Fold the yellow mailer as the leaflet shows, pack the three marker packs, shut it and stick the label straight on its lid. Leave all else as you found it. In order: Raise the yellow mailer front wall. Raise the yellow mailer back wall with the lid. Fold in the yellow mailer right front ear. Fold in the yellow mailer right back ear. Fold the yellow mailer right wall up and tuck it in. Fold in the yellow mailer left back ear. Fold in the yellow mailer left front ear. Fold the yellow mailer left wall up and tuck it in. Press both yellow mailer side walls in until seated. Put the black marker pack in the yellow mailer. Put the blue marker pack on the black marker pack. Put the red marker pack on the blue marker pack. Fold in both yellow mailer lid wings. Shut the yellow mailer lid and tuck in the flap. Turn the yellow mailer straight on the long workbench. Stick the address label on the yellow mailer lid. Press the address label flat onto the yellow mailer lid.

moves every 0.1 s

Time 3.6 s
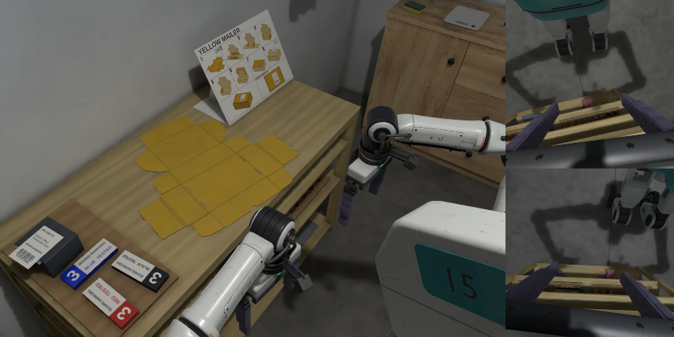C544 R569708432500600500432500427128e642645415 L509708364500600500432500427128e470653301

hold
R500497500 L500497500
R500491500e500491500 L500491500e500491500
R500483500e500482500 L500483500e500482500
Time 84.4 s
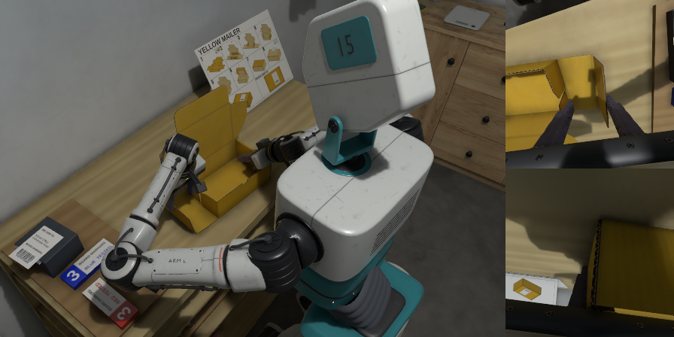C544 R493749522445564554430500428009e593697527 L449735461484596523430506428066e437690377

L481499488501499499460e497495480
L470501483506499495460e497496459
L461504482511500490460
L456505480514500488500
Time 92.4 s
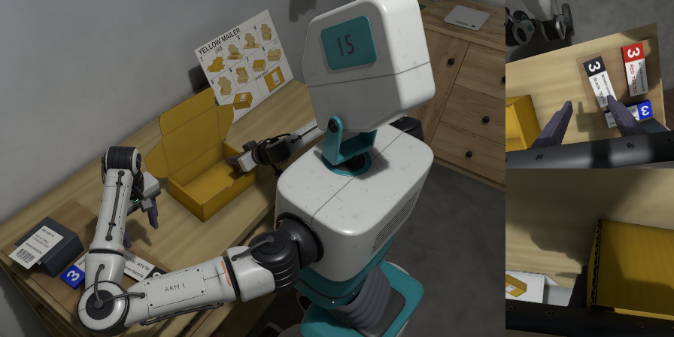C544 R482749519444563553431500427009e581699525 L429722417497600502436500423072e437676345

R495504500 L490503476498481496500
R498503501 L496502492
L500501500
hold
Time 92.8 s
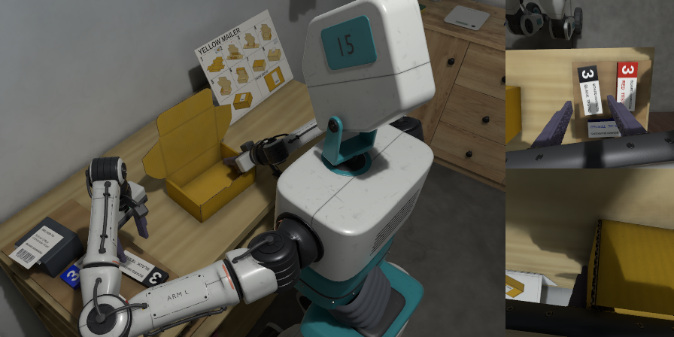C544 R481749519444564553431500427009e580699525 L427722411500600500450500413072e439676340

R499503501502500502531 L500504501
L499521500
R499502502502501502500 L499538499
R499500502 L500543499
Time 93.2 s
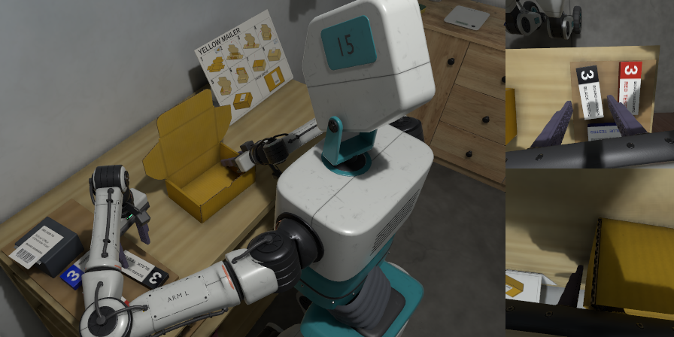C544 R480749519444564553432500427038e580699525 L427731411500600500450500413072e440678339

R499498502 L500540499
R498494502 L500537499
R498491503 L499532500500500500460
R499493502 L500521501500500500460e501503498
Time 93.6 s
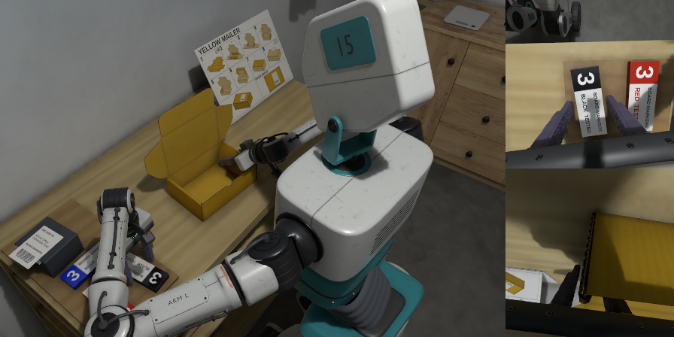C544 R480747519443562554431500427040e580698525 L427747410501600499450500413072e441683337

R501495500 L500509501501500501460e500497499
R508486493 L500503500e500497499
R514476487 L500501500500500500460
R511482490e501492503 L500500500500500499490
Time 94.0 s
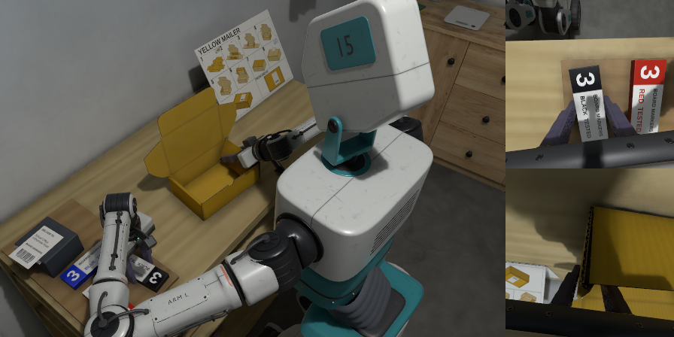C544 R483741516443562554431500427040e581697526 L427750411500600500450500413054e441682337

R504494497 L500500500500500500490
L500500500500500500490
hold
hold
